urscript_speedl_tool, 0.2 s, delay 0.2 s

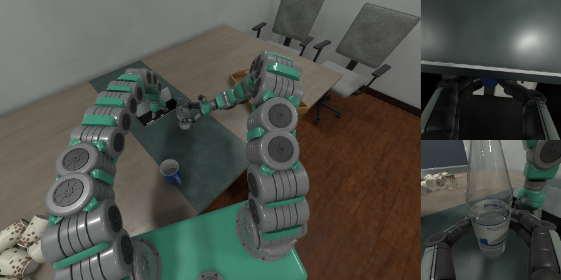R -138 643 616, -95 26 -19, -19 0 98, 54, tips 0 -36 145, 12 35 146, -12 35 146. L -305 790 727, 0 100 0, -70 0 -71, 23, tips 0 20 145, 12 -19 146, -12 -21 147. Camera 1481, 0 82 58, 100 0 0

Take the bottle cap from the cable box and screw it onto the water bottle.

speedl(in_tool([0.000, 0.000, 0.000, 0.00, 0.00, 0.00]), a=5) # right
rq_move(176) # right
set_thumb([0.000, 0.000, 0.000]) # right
set_index([0.000, 0.000, 0.000]) # right
set_middle([0.000, 0.000, 0.000]) # right
speedl(in_tool([0.000, 0.000, -0.048, 0.02, -0.02, 0.00]), a=5) # left
rq_move(237) # left
set_thumb([0.000, 0.000, 0.000]) # left
set_index([0.000, 0.000, 0.000]) # left
set_middle([0.000, 0.000, 0.000]) # left
